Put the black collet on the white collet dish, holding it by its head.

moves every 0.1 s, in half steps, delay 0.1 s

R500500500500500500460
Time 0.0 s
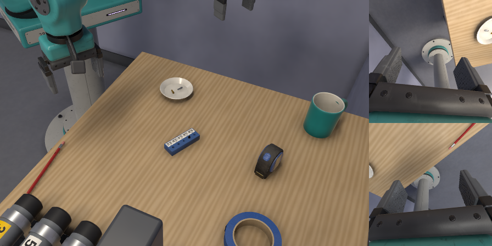C545 R443624405500600500419500442094 L537624485500600500418500442094

R504502499500500500460
R513504499500500500460
R535512498499498498460
R564524497495498497460
R587532496493498496460
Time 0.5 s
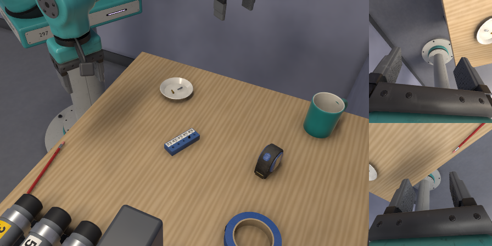C545 R449626405501600499419501441058 L537624485500600500418500442094

R600536495493496494466
R602538496493496494500
R604538496491496494500
R604536494491496494500
R604536494493496494500
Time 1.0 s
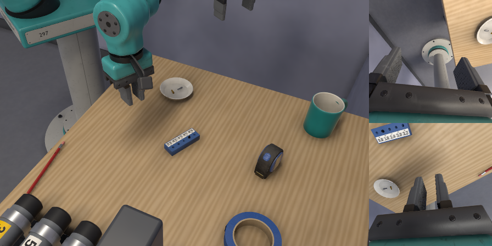C545 R477636404506600492421500439020 L537624485500600500418500442094

R602540496493498494500
R598546495493498494500
R580550493495498497500
R563554493497498497500
R543548494
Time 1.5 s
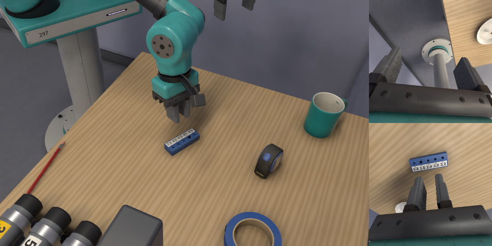C545 R502648402510599487423500437020 L537624485500600500418500442094

R522540495
R509526496
R503514497
R500504498
R500502500
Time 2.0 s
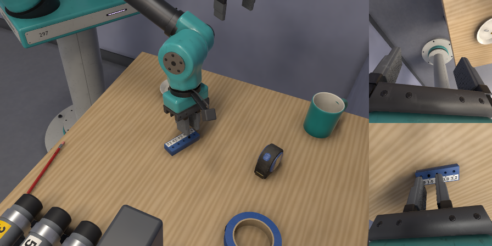C545 R507656401511599487423500437020 L537624485500600500418500442094

hold
hold
R500500500
R504506499
R507512498
R512522495
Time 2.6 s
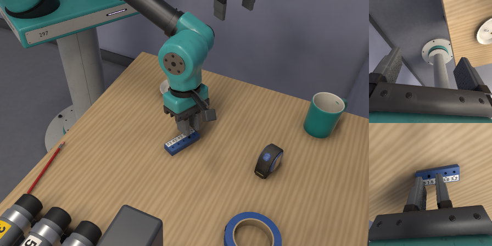C545 R507656401511599487423500437020 L537624485500600500418500442094

R514528491
R513528491
R506520491
R503514495
R503508497
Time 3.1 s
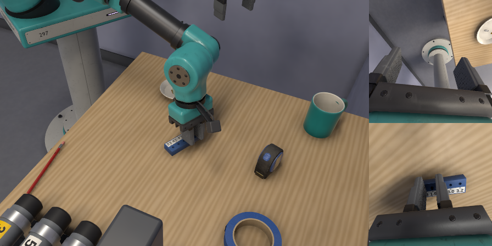C545 R510663399511599487423500437020 L537624485500600500418500442094

hold
hold
R500500500498500500480
hold
hold
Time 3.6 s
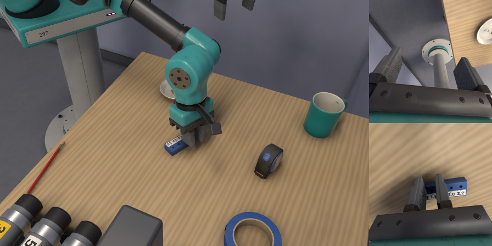C545 R510663398511599487423500437019 L537624485500600500418500442094

hold
hold
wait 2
R500498500
R500494500
R500486500
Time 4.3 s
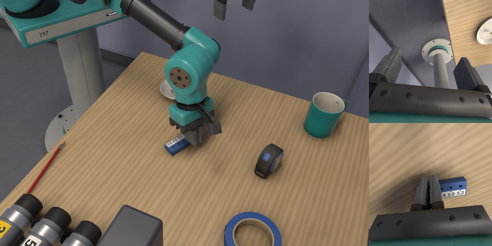C545 R510663398511598486423500437004 L537624485500600500418500442094

R500480500
R500474500
R502472500
R500478500
R500488500
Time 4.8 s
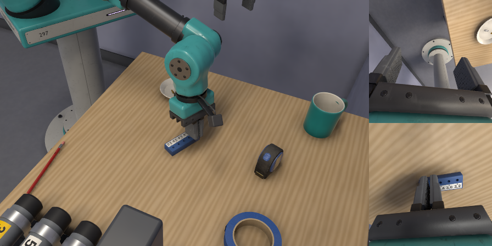C545 R510657398511598486423500436004 L537624485500600500418500442094

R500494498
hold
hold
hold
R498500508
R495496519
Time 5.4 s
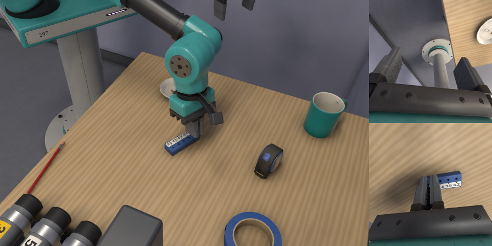C545 R510656398511598486423500437004 L537624485500600500418500442094

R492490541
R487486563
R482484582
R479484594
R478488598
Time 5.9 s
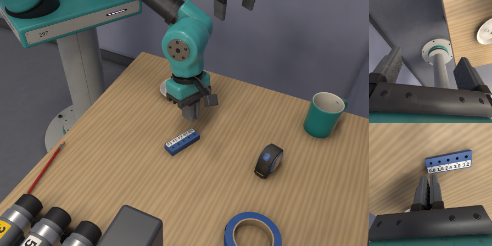C545 R507653412511598486423500437004 L537624485500600500418500442094

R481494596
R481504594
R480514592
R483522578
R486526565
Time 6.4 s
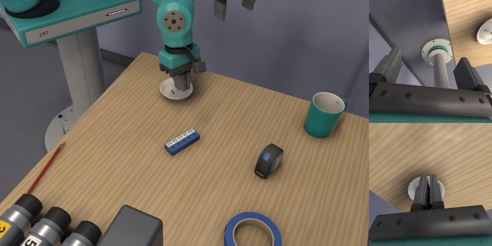C545 R503653436511598486423500437004 L537624485500600500418500442094

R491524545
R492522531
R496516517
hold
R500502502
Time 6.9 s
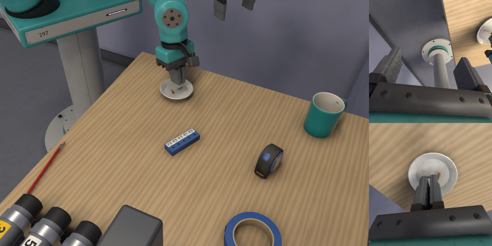C545 R499659450511598486423500437004 L537624485500600500418500442094

hold
hold
hold
R500504500
R500508500
R500510502
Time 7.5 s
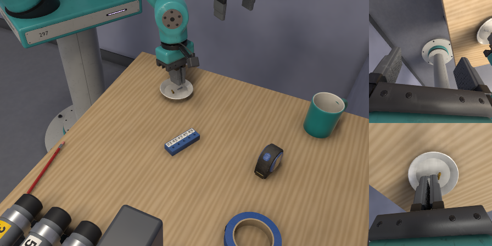C545 R499660450511598486423500437004 L537624485500600500418500442094

R501510502
R501510502
R500510502
R500510502
R500508500
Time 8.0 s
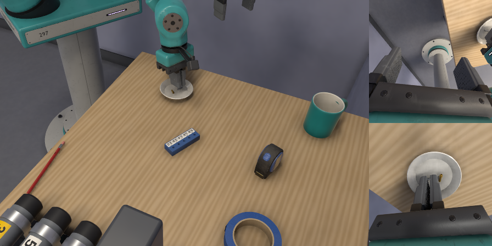C545 R500663451511598486423500437004 L537624485500600500418500442094

R500506500
R500506500
hold
R500504500
R500504500
R500500500
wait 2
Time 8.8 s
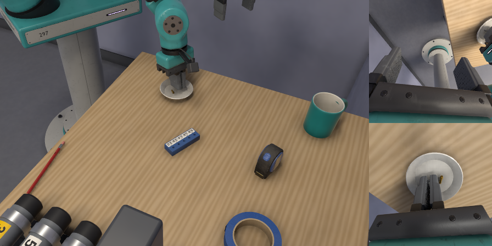C545 R500664451511598486423500437004 L537624485500600500418500442094

hold
hold
hold
R500500500500500500512
hold
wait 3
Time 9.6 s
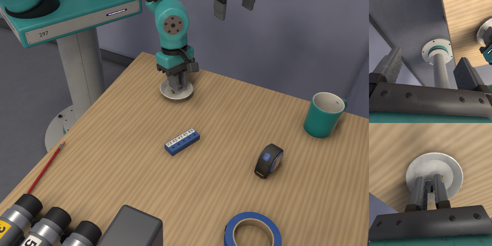C545 R500664451511598486423500437016 L537624485500600500418500442094

R500492500
R500480502
R498450501
R493424502500500500540
R480408514500500500540
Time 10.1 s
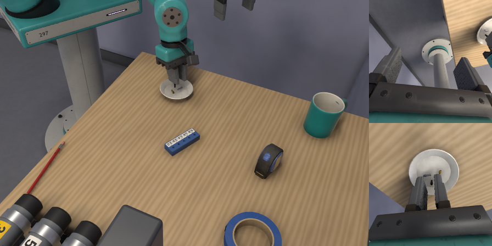C545 R499656451511598486423500437017 L537624485500600500418500442094

R468412521500500500540
R473436516502500500540
R485466511501500502540
R493488504500500502540
R498496501500500500537
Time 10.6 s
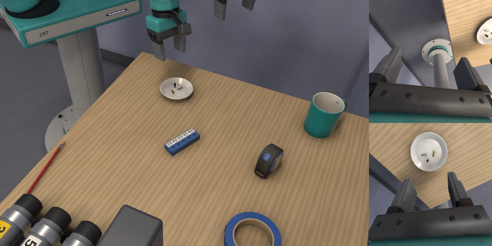C545 R493639455511599486423500436062 L537624485500600500418500442094

hold
hold
hold
hold
hold
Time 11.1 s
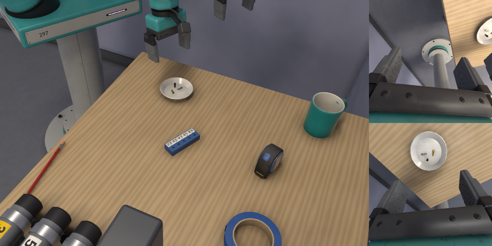C545 R493639455511599487423500437094 L537624485500600500418500442094

hold
hold
hold
hold
hold
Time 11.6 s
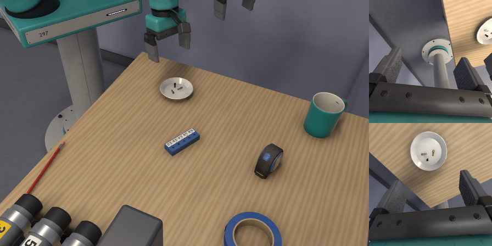C545 R493639455511599487423500437094 L537624485500600500418500442094

hold
hold
hold
hold
hold
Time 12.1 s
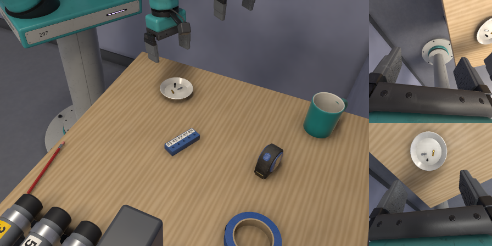C545 R493639455511599487423500437094 L537624485500600500418500442094

done
